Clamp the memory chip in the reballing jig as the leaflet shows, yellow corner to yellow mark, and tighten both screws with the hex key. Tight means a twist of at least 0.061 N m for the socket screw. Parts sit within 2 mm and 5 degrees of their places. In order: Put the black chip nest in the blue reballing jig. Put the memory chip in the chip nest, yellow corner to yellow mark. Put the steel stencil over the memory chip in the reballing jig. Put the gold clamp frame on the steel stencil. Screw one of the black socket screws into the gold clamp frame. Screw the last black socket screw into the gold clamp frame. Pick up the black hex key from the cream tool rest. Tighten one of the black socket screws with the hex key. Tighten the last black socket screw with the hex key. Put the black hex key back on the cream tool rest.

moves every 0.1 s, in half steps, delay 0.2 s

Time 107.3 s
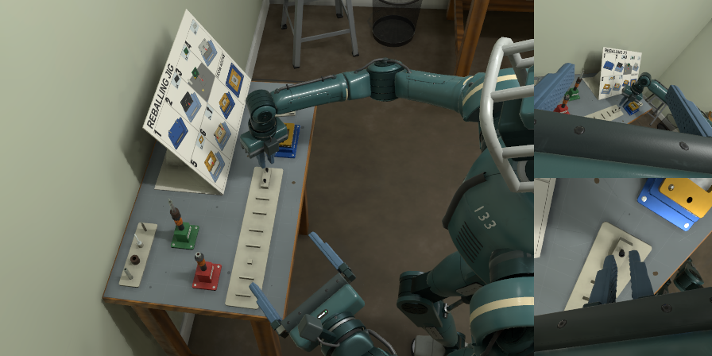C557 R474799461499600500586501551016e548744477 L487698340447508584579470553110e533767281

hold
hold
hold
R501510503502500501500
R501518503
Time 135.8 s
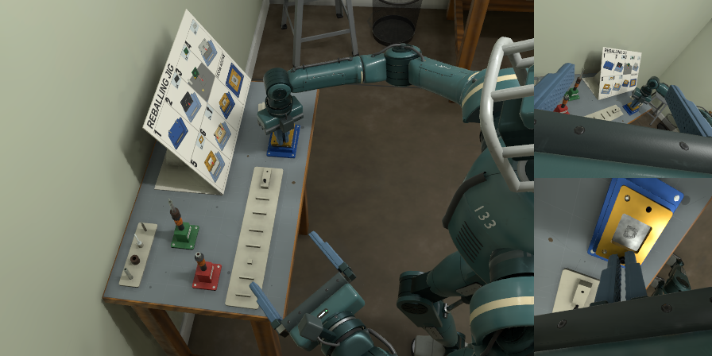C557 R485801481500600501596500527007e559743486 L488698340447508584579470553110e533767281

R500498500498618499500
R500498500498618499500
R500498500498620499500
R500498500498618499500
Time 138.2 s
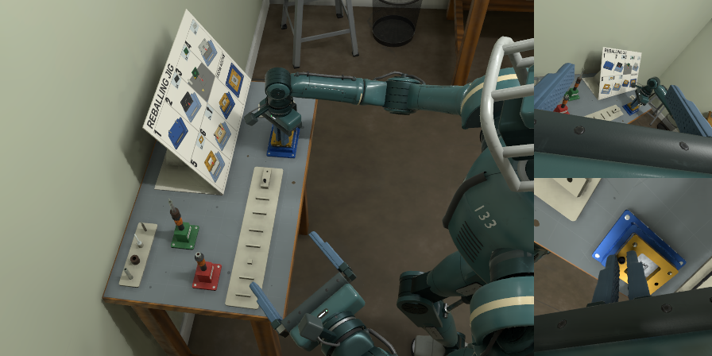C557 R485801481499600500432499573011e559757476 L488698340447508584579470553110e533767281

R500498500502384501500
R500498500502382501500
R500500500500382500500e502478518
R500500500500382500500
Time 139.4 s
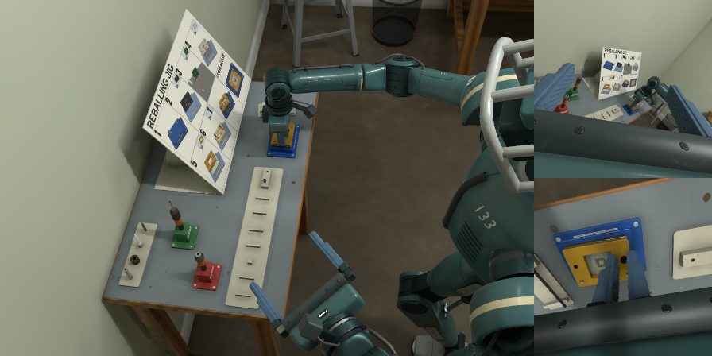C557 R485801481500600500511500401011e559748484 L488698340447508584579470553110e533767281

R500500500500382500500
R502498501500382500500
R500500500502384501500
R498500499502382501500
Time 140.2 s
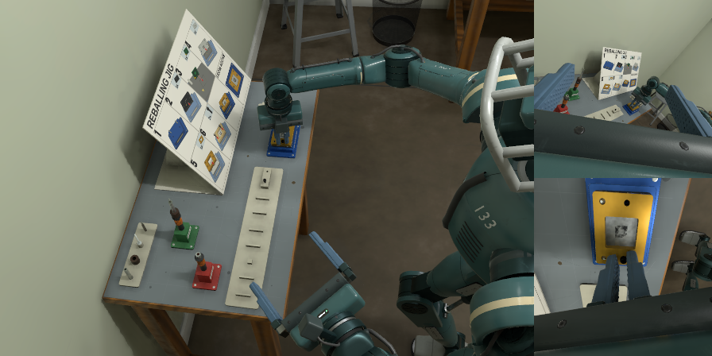C557 R484801481500600500597500522011e559743486 L488698340447508584579470553110e533767281

R500500500500432500500
R500500500500476500500
hold
hold
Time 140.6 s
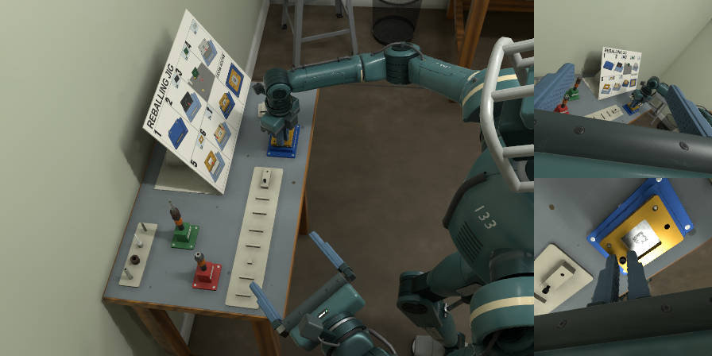C557 R484801481500600501556499583011e559741487 L488698340447508584579470553110e533767281

R500500500500500500489
hold
hold
hold
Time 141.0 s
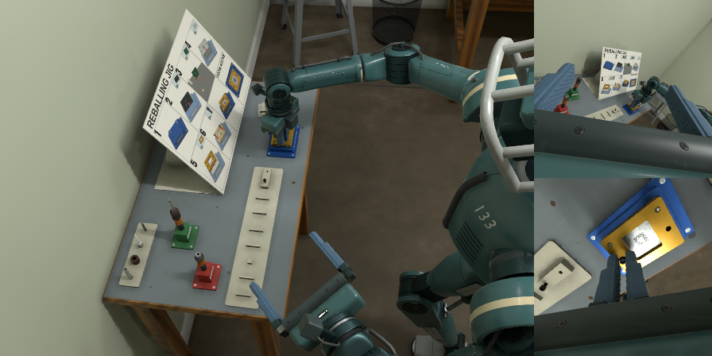C557 R485801481500600501556499583007e559741487 L488698340447508584579470553110e533767281

R500500500500508500500
R500500500500550500500e502498501
R500500500500594500500
R500500500498612499500
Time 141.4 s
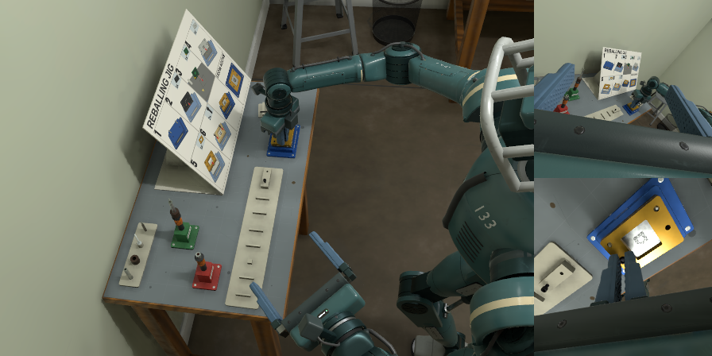C557 R485801481500600501562499578006e559741487 L488698340447508584579470553110e533767281

R500500500498616499500
R500502500498620499500
R500502500500620500500
R500502500500618500500
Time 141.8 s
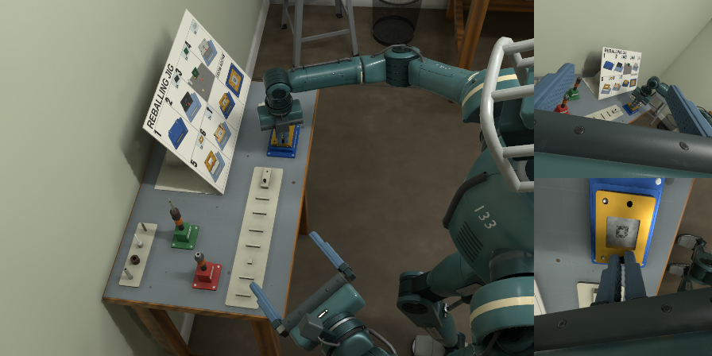C557 R485801481500600500600500494006e559744486 L488698340447508584579470553110e533767281

R500502500498616499500e499506497
R500502500498618499500
R500502500498618499500
R500502500498618499500
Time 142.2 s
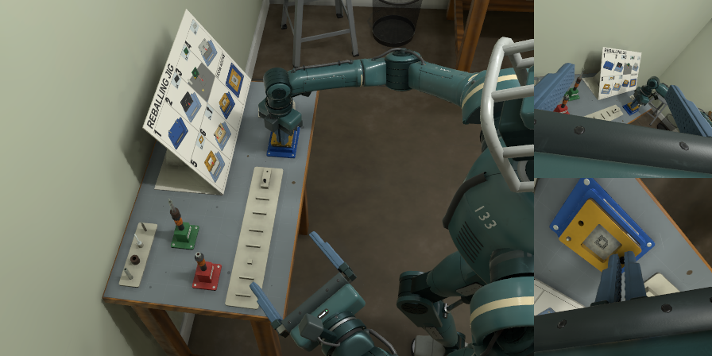C557 R485801481500600500557500418006e559746485 L488698340447508584580470553110e533767281

R500502500498618499500
R499502502498618499500
R499502502498616499500
R499502502500618500500
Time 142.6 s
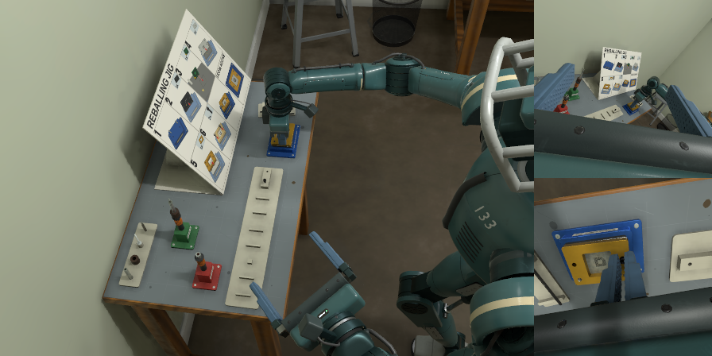C557 R485801481501600500472500404006e559749483 L488698340447508584579470553110e533767281

R499502502500618500500e502510494
R499502502499618502500
R499502502499618502500
R499502502498616499500
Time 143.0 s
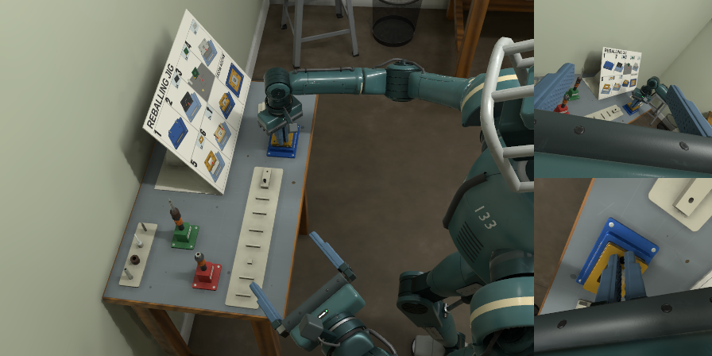C557 R485801481500600500412500452006e559751482 L488698340447508584579470553110e533767281

R499502502498616499500
R499502502500618500500
R499502502500618500500
R499502502500618500500e499516484
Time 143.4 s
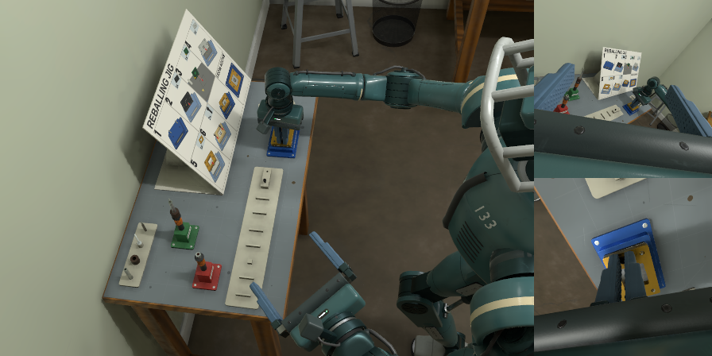C557 R485801481500600500408500538006e559755479 L488698340447508584579470553110e533767281

R499502502500610500500
R499502502500568500500
R499502502500524500500
hold
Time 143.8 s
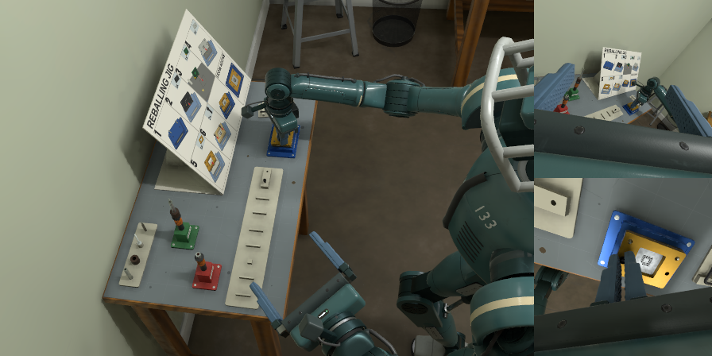C557 R485801481500600500468500595006e558759475 L488698340447508584580470553110e533767281

hold
R499502502500498500514
R499502502500498500505
hold
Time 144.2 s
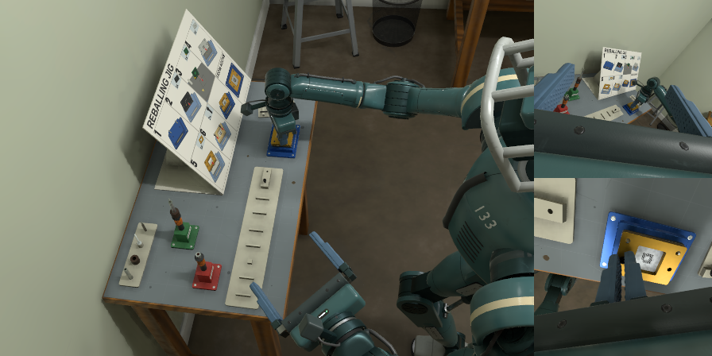C557 R485801481500600500470500595006e558759474 L488698340447508584580470553110e533767281

hold
R500498500500492500500
R500498500500452500500
R500500500502408501500
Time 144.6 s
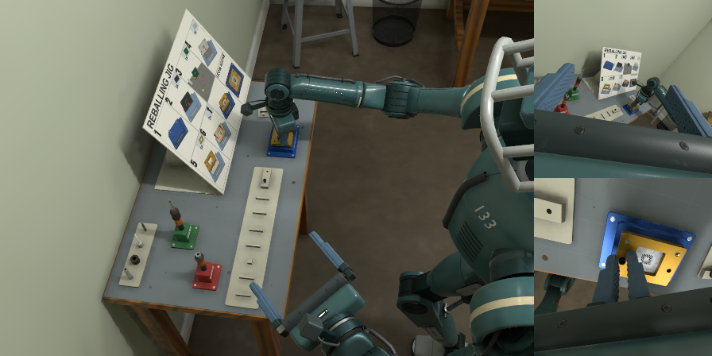C557 R485801481500600500467500595011e558759474 L488698340447508584579470553110e533767281

R501500498502388501500
R499500497500394500500
R498500499500434500500
R500500500500476500489
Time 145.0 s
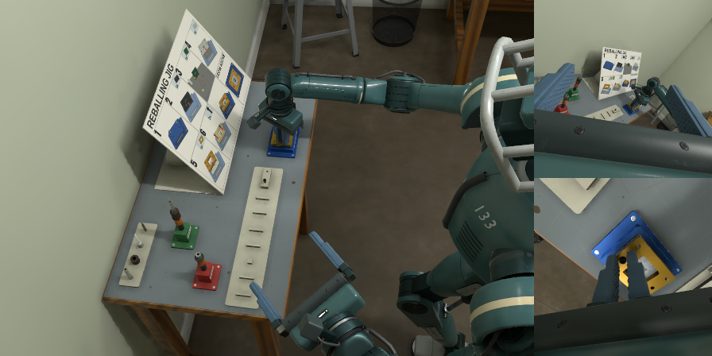C557 R485801481500600500412500547011e559756478 L488698340447508584580470553110e533767281

hold
hold
hold
hold
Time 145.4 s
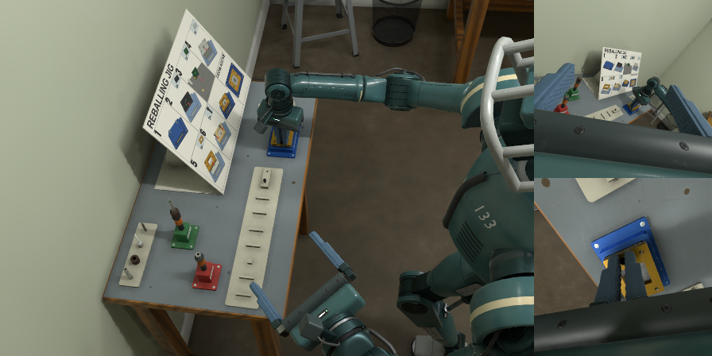C557 R485801481500600500407500537006e559756478 L488698340447508584579470553110e533767281

hold
R500500500500508500500
R500500500500538500500e502500501
R500500500500572500500
R500500500500588500500
R500500500499584502500
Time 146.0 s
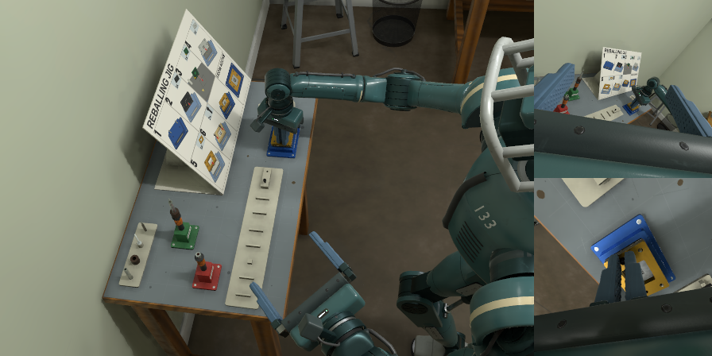C557 R485801481500600500416500555007e559756478 L488698340447508584579470553110e533767281

R500500500499552502500
hold
hold
hold
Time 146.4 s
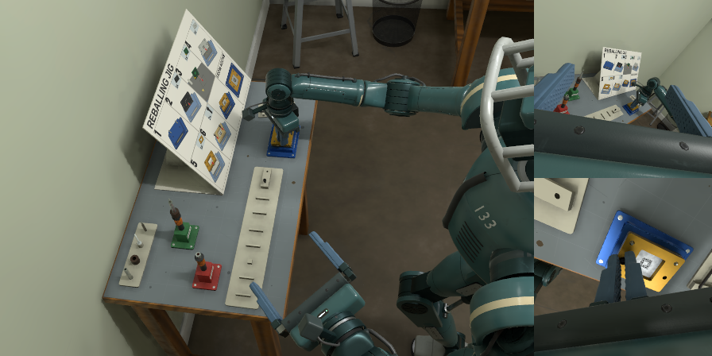C557 R485801481499600500452499588007e559759476 L488698340447508584579470553110e533767281

R500500500501500498514
R500500500501500498504
hold
hold
R498492499500494500500
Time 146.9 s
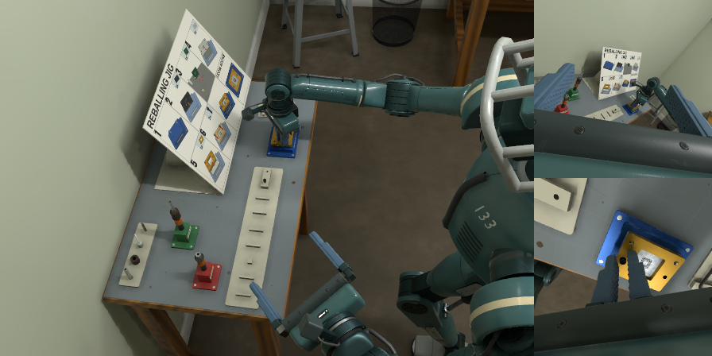C557 R485801481500600501452499588011e559758475 L488698340447508584579470553110e533767281

R499480497500486500500
R497476493500468500505
R495484487500442500500
R492492483500424500500
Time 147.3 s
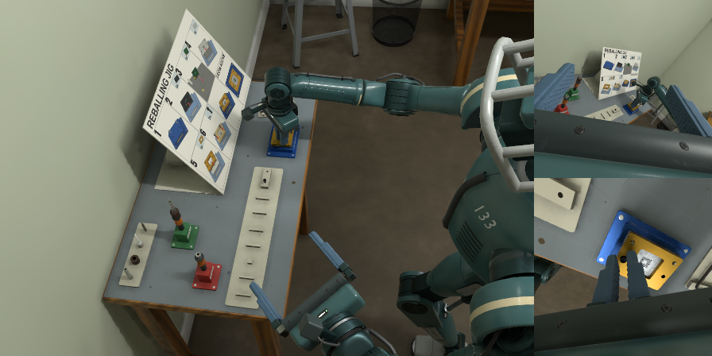C557 R484799481500600501445499584011e558757476 L488698340447508584579470553110e533767281

R492498483500420500500
R491500482500418500500
R492500480500418500500e493484507
R492500480502416501500
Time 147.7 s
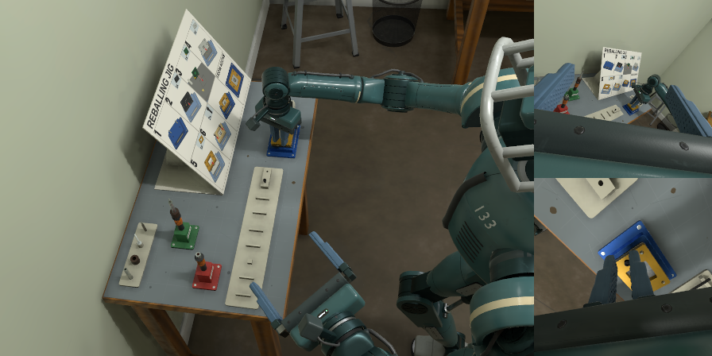C557 R483797477500600500409500541016e556755477 L488698340447508584579470553110e533767281

R492498483502418501500
R492500483500418500500
R492500483500418500500
R491500482500418500500
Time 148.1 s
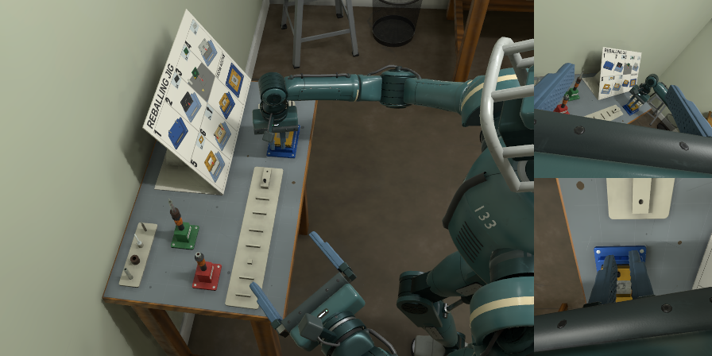C557 R481797473500600500402500479016e555752478 L488698340447508584579470553110e533767281

R491500482502418501500
R492500480502418501500
R494500481500418500500
R492500483500418500500
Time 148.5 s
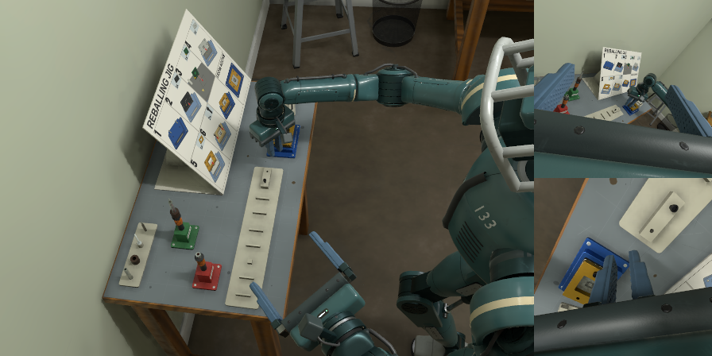C557 R479797469499600500433500426016e553750477 L488698340447508584579470553110e533767281

R491500482500418500500
R492500480502418501500e490484500
R492500480502418501500
R492500483500418500500
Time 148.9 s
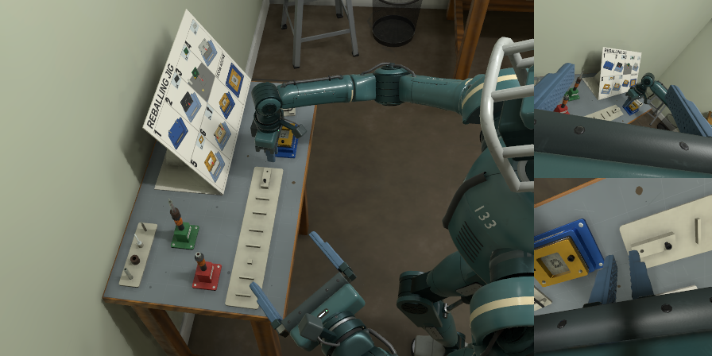C557 R477797465500600500489500401016e551748477 L488698340447508584579470553110e533767281

R492500483500418500500
R492498483502416501500
R494500481502416501500
R492500480500418500500
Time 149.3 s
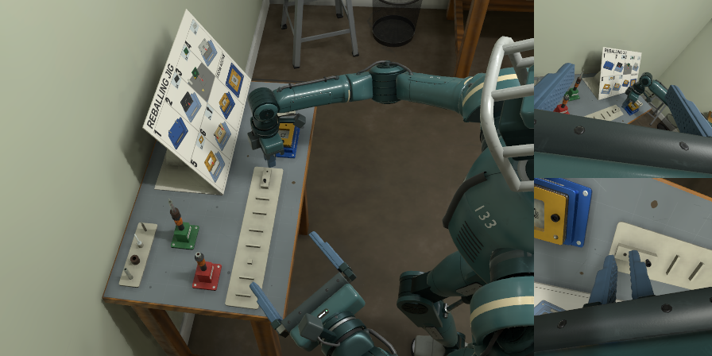C557 R476797461500600500550500413016e549745476 L488698340447508584579470553110e533767281

R491500482500420500500
R491500482502418501500
R491500482502416501500
R492502483500418500500
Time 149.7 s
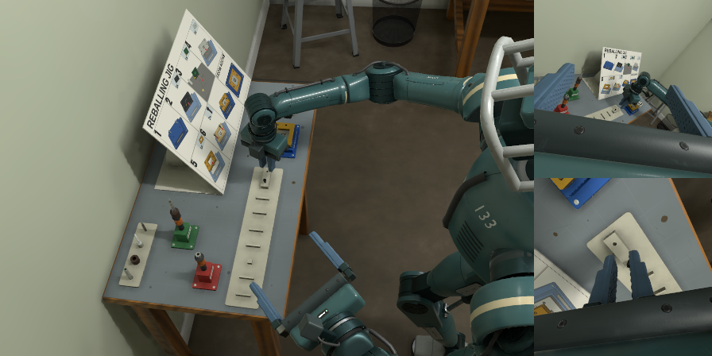C557 R474797456500600500592500460016e546744475 L488698340447508584579470553110e533767281

R492506483500420500500
R493510485500434500500
R497516491500456500500
R499516494500478500500
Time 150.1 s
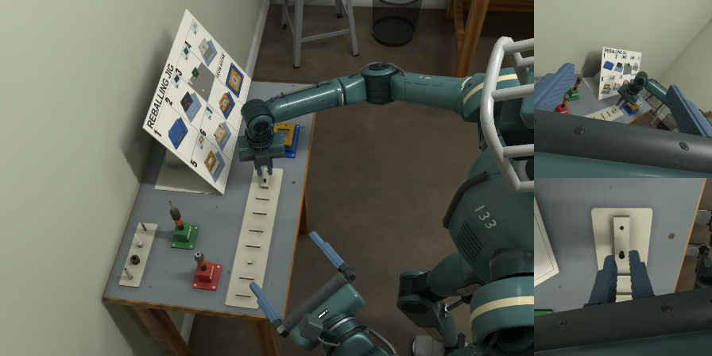C557 R472798452500600500598500520016e544743473 L488698340447508584579470553110e533767281

hold
hold
hold
hold
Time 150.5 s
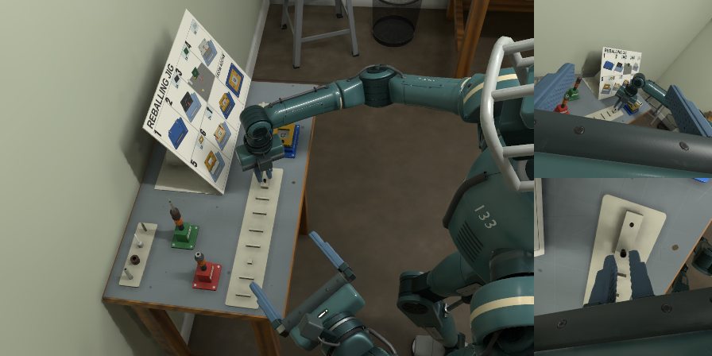C557 R472800451500600500594500534016e544743472 L488698340447508584579470553110e533767281

hold
R502510501502498501500
R502518501
R499518502
R499512502
R500508500
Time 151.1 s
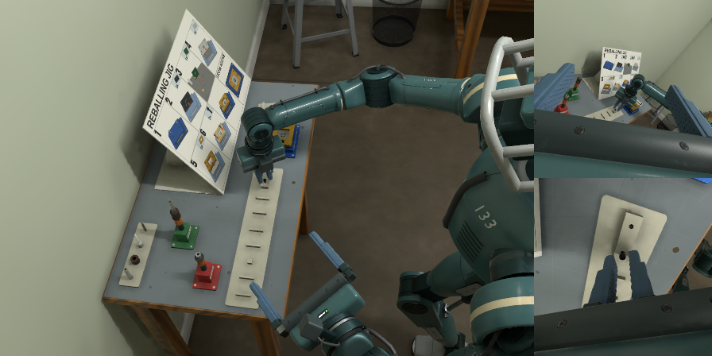C557 R472802452500600500594500535016e544744472 L488698340447508584579470553110e533767281

hold
hold
R500500500499500502484
hold
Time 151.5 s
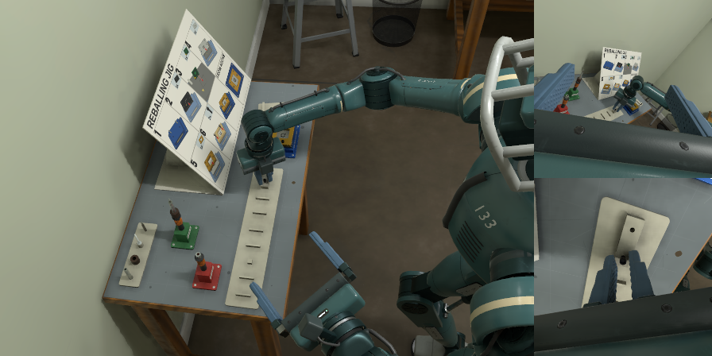C557 R472804452500600501594500535016e544745471 L488698340447508584579470553110e533767281

hold
hold
hold
hold
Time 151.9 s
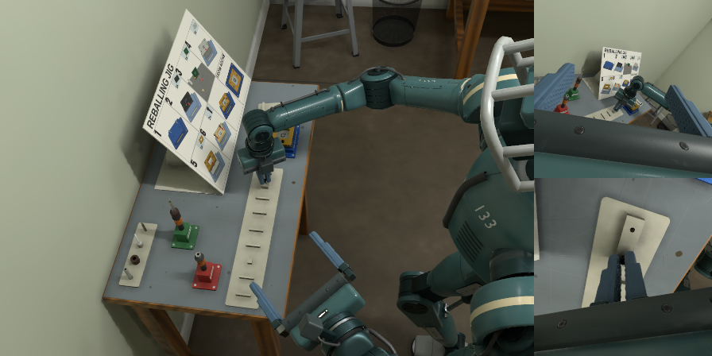C557 R472804452499600500594501535006e544745472 L488698340447508584579470553110e533767281

R500486500
R500472500e497484508
R500460500e498478511
R504454505501498498500
R512462532500488500500
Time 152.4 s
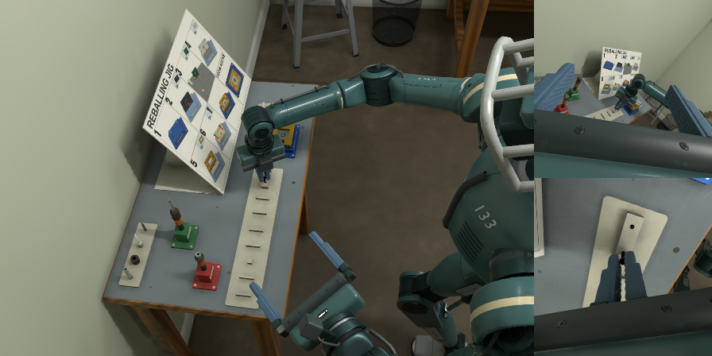C557 R472800452499600500594501534006e544743473 L488698340447508584579470553110e533767281

R522476564500480500500
R531490586498474499500
R534498599498470499500
R534500603500468500500
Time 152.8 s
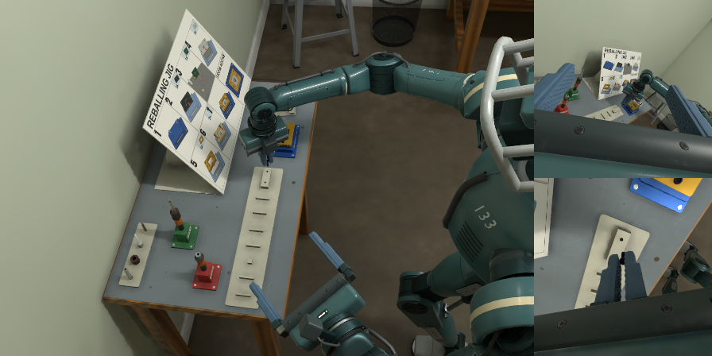C557 R475793461499600500590501544006e547739478 L488698340447508584580470553110e533767281

R534500603502468501500
R534500599503470499500
R531500586501472498500
R522506564500480500500
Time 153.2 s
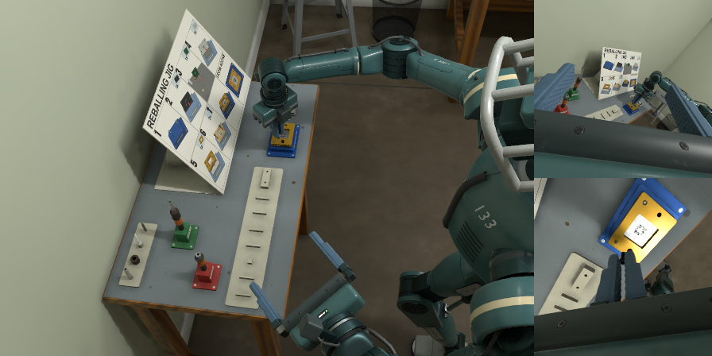C557 R483793484500600500576500564006e557737487 L488698340447508584580470553110e533767281

R513510538500488500500
R506508516
hold
hold
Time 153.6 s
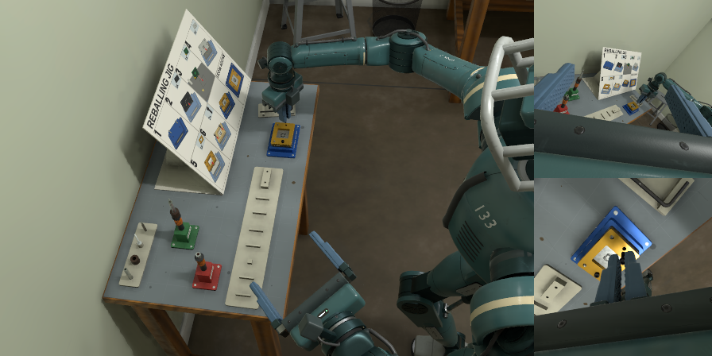C557 R487794496500600500567500574006e562736491 L488698340447508584579470553110e533767281

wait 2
R498508499
R498516499501500503500
R498516499
R500512500
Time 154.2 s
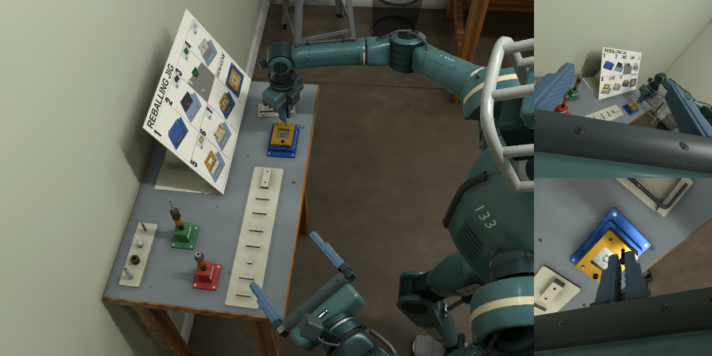C557 R487796496500600500567500574006e562736490 L488698340447508584579470553110e533767281

hold
hold
R500500500
hold
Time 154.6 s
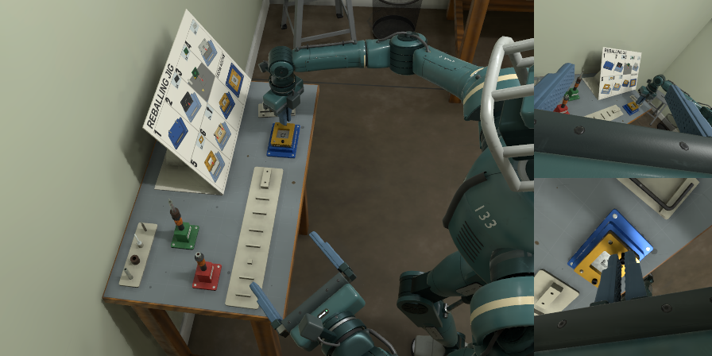C557 R487798496499600500567500574006e562737490 L488698340447508584579470553110e533767281

hold
R500502500
R502506501
R502510501
R500512500
R500512500
R500510500
